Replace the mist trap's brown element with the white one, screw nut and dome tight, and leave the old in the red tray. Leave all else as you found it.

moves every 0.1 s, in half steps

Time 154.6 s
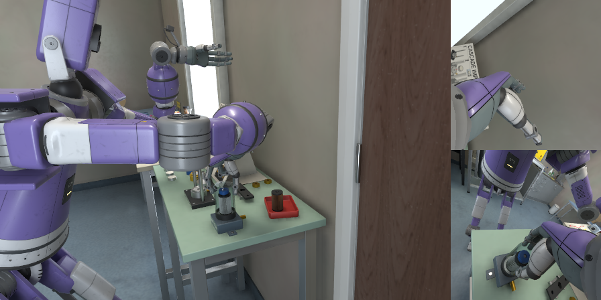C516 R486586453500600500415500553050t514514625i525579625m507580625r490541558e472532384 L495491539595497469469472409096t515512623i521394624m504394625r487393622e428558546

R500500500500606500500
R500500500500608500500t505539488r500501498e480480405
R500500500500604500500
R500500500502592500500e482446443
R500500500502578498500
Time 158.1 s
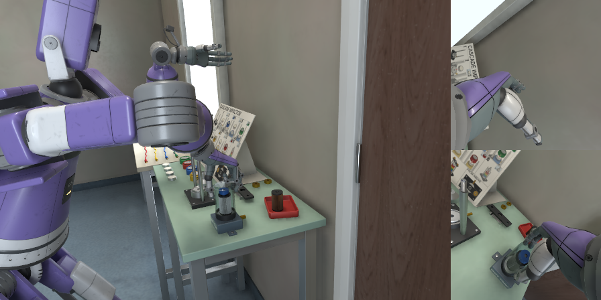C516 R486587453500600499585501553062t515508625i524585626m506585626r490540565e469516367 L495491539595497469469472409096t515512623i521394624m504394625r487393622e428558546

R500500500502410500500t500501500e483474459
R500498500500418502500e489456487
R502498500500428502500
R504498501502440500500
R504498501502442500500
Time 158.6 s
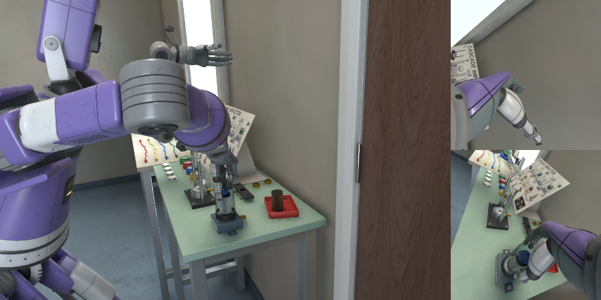C516 R486587453500600499523501597061t515509625i524585626m506585626r490540566e466509363 L495491539595497469470472409096t515512623i521394624m504394625r487393622e428558546

R502500500500436500500e507574489
R500500500500426500500e508612494
R500502498502418500500e509606516
R500502498502408500500
R500500500500398500500
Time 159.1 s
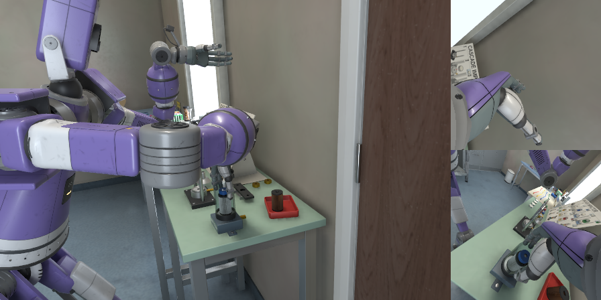C516 R486587453500600500460500591061t515509625i524585626m506585626r490540566e469531366 L495491539595497469470472409096t515512623i521394624m504394625r487393622e428558546

R500500502498394498500
R500500502500392498500e519504607
R500502500498394500500e512486609
R500500500498392498500
R502500500498394498500e497480604
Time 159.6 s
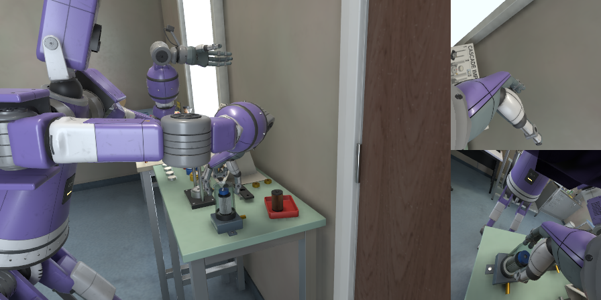C516 R486587453499600502400499507061t515509625i524585626m506585626r490540566e472533392 L495491539595497469470472409096t515512623i521394624m504394625r487393622e428558546

R502500500497394497500
R502500500497396495500
R502500500499398496500
R502498498497432497500
R502500498497472497500
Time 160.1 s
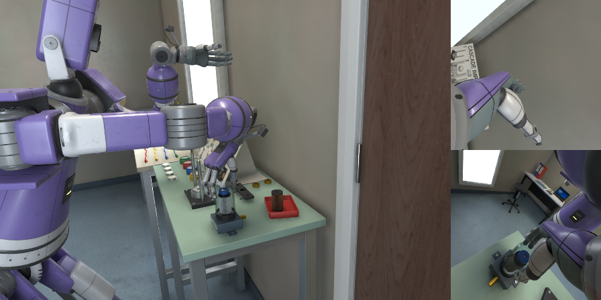C516 R486586453499600500424499435061t515509625i524585626m506585626r490540566e469530409 L495491539595497469470472409096t515512623i521394624m504394625r487393622e428558546

hold
hold
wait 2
Rt500504500i500496500m500495500
Rt500510500i500490500m500489500
R500500500500502500500t500511500i500489500m500489500
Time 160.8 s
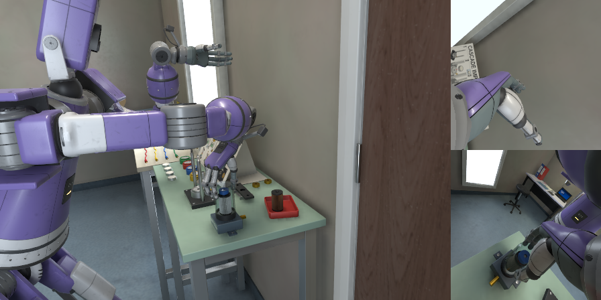C516 R486587453500600500424500435056t515511625i524582626m506582626r490540566e469529410 L495491539595497469470472409096t515512623i521394624m504394625r487393622e428558546

R500500500500504500500t500506500i500499500m500498499
R502500500500516500500t501521497i499493499m500492497r500501498
R502500500500532500500t503536491i498486497m500485494r500500497e503498488
R500500500500560500500t504538490i498483497m500482495r500500497
R498500500500588500500t504539488i498479496m499478494r500500497
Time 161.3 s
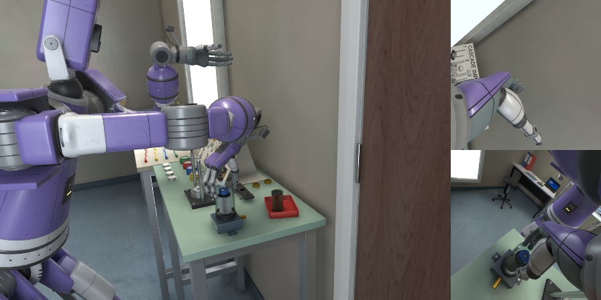C516 R486587453500600500410500456050t515514625i524580626m506580625r490540563e470530407 L495491539595497469470472409096t515512623i521394624m504394625r487393622e428558546

R498500500502604500500r500500497e511512423
R500500500502606500500t504539488r500500497
R500498500500606500500r500500497
R500498500500606500500e498506393
R500500500500606500500r500501498
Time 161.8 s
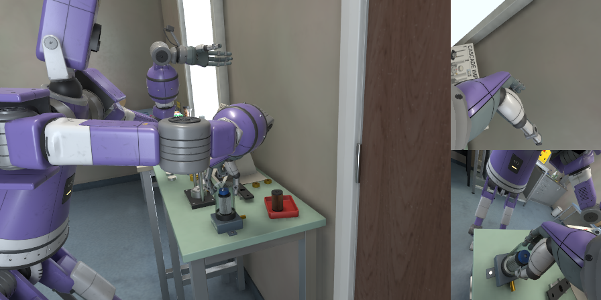C516 R486587453501600500413501549050t516514625i524579626m506579625r490540558e472533383 L495491539595497469469472409096t515512623i521394624m504394625r487393622e428558546

R500500500500606500500e484492400
R500500500502606500500
R500500500502602500500t503539488m500479494r500501499e479464421
R500498500500590500500e485442447
R500500500500580500500
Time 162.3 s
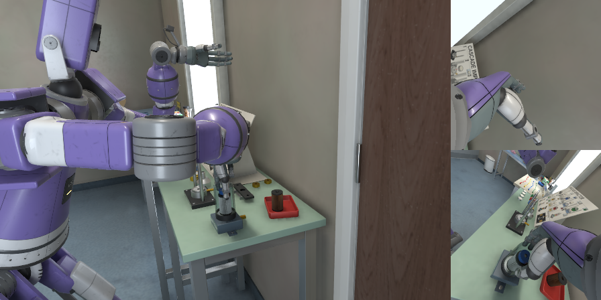C516 R486587453500600500480500598050t516514624i524579626m506580625r490542557e467526361 L495491539595497469469472409096t515512623i521394624m504394625r487393622e428558546

R500500500500574500500r500501499
R500498500500570500500e496442501
R500500500500564500500
R500500500500562500500
R500498500500556500500e504504509
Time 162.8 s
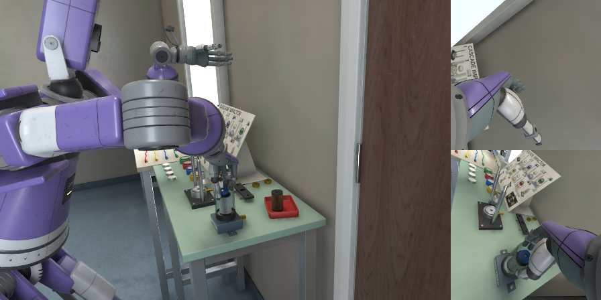C516 R486587453500600500548500588050t515514624i524579626m506580626r490543556e466516360 L495491539595497469470472409096t515512623i521394624m504394625r487393622e428558546

R500498500500546500500
R502498500498540500500
R502498500498540500500
R502498500500538500500
R500498500500538500500e508502520
